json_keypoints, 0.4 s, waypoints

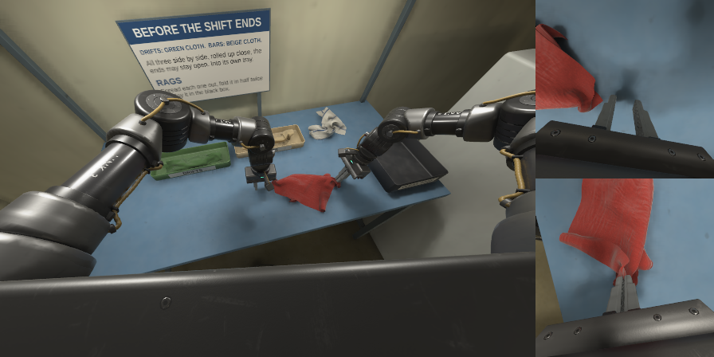R 504 -321 46, -6 30 -95, 98 19 0, 2. L 495 6 24, 0 2 -100, -11 99 2, 30. Base. Head -3 57. Camera 121 -4 671, 54 -3 -84, -5 -100 0
{"right": {"points": [511.6, -357.0, 160.4, 493.6, -323.0, 46.2, 515.3, -318.8, 46.2]}, "left": {"points": [495.4, 3.4, 143.7, 492.5, 30.4, 24.2, 497.8, -19.3, 23.3]}, "base": [0.0, 0.0, 0.000], "head": [-0.051, 1.001]}

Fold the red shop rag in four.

{"right": {"points": [511.1, -357.0, 160.7, 494.3, -322.8, 46.4, 513.9, -319.0, 46.4]}, "left": {"points": [496.2, -11.4, 158.0, 493.4, 14.4, 38.2, 498.7, -35.3, 37.8]}}
